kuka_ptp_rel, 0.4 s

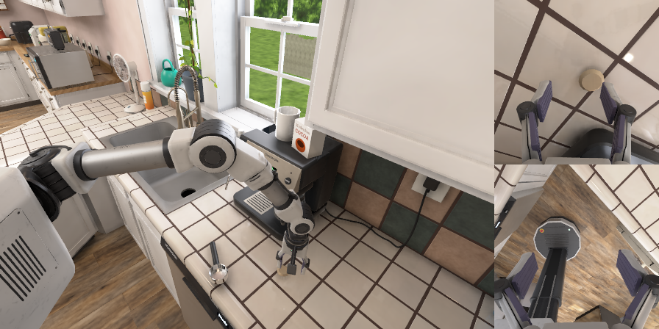R joints 152 0 92 0 -60 0, 566 -248 396, 0 0 -100, 0 -100 0, 96. L joints 106 5 68 -2 -38 -108, 663 297 54, 0 0 -100, -97 26 0, 62. Torso joints 831. Camera 539 -197 786, -4 82 -57, 100 5 1

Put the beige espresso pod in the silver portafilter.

R: PTP_REL {A1 -0.50, A2 0.08, A3 -0.58, A4 -0.06, A5 -0.19, A6 0.00}
L: PTP_REL {A1 2.09, A2 1.42, A3 4.23, A4 -1.35, A5 2.05, A6 -0.12}
L: GRIP(62.0)
